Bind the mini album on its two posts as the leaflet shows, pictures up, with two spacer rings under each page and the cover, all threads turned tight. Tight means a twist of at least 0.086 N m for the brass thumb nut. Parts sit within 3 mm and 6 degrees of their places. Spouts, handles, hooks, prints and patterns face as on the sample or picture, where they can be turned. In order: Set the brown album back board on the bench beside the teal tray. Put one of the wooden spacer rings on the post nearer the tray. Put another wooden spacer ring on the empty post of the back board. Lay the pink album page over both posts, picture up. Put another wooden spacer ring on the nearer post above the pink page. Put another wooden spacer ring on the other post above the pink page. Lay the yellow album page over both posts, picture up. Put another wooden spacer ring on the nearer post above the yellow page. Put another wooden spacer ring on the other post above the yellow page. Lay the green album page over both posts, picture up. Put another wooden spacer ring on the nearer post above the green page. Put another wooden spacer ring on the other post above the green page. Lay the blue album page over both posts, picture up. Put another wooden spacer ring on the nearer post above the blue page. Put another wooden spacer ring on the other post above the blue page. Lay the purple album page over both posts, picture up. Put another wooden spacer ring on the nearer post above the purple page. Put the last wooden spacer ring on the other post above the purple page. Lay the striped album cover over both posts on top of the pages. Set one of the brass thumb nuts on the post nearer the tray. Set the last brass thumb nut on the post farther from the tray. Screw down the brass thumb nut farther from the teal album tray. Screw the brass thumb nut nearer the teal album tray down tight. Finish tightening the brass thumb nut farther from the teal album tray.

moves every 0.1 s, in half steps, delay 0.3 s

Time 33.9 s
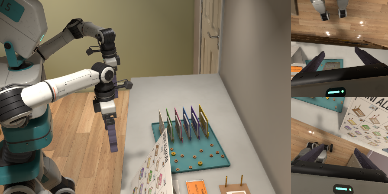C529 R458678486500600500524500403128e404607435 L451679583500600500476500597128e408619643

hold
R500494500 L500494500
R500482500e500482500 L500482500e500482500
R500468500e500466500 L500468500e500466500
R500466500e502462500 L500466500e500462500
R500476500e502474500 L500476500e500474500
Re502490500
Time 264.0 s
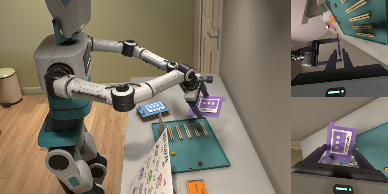C529 R557700574536585539466550421109e471646505 L551697584538524410536585538022e466665687

L480486549
L482486551
L488488543502502499500
R499500498 L503492529506504495500
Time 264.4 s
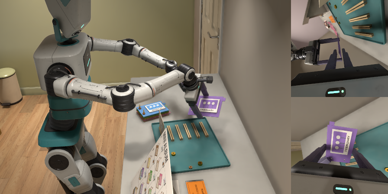C529 R557700574536585539466550421109e471646505 L549696588538524411536585538022e464664691

L521494514512508490500
R493496503498498501500 L532498502517510483500
R482490509497498500500 L536504497521512481500
R460482517494494499500 L532508498521514481500
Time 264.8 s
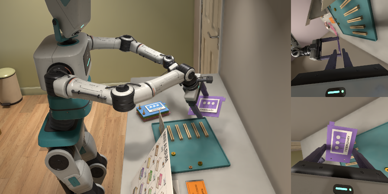C529 R557700574536585539466550421109e471646505 L547693597537525411538584539022e461661699

R435474519490488500500 L522512498519512485500
R416472524484482503500 L513516500514508489500
R403474529481478505500 L506520501509504492500
R401482536478474505500 L503518500
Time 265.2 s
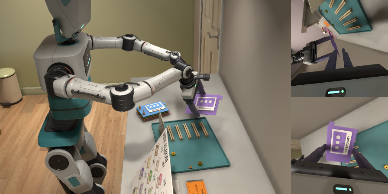C529 R552698576535586537468548419109e470644504 L554694597533533411553572546022e466658690

R403490539477472506500 L501510502502500499500
R410500547476470509500 L500502500
R416508552476470509500e520476548
R424518559479470509500e522480556
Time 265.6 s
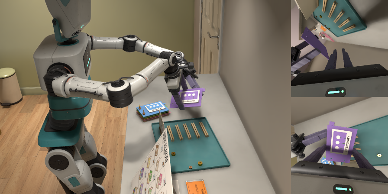C529 R532693583528591530481536409109e469638502 L556698597531538413559565549022e468658686

R431524564481470508500
R439534567480468511500
R446544574482468512500
R455554578485470510500
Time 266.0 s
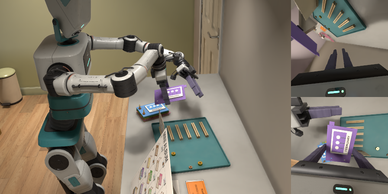C529 R514694594518597519501519402109e473633512 L556698597531538413559564549022e468658686

R463562579486474508500
R475562571489478509500
R485560558491482508500
R491552540495488504500
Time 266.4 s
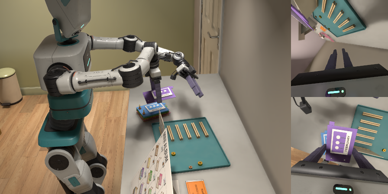C529 R501704610506600507523506403109e478635532 L556698597531538413559564549022e468658686

R498538522498492501500
R500522510
hold
R500502500
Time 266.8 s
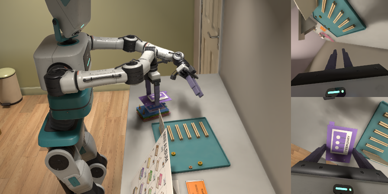C529 R497717623500600500536500407109e479642550 L556698597531538413559564549022e468658686

hold
hold
R488504494
R477510490
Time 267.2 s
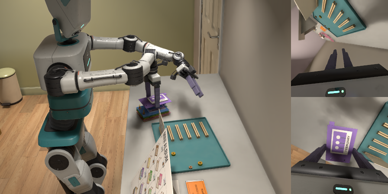C529 R497720624500600500538500407109e478644552 L556698597531538413559564549022e468658686

R480514491
R489516493501500502500
R496518498
R500516500
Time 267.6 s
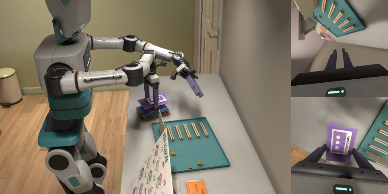C529 R495721623500600500538500407109e479644550 L556698597531538413559564549022e468658686

R500514500
R500512500
R500508500
hold
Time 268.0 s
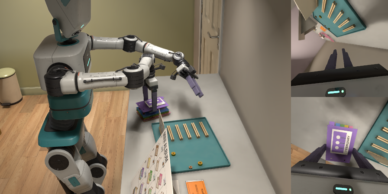C529 R493725622499600501538501407109e479646549 L556698597531538413559564549022e468658686

hold
hold
R500504500
R500508500
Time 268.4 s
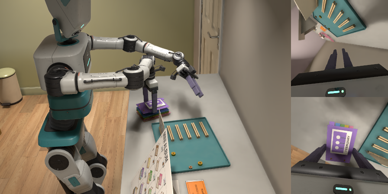C529 R493726622500600501538501407109e479647549 L556698597531538413559564549022e468658686

R500510500
R500512500
R500510500
R500506500500500500514
R500504500
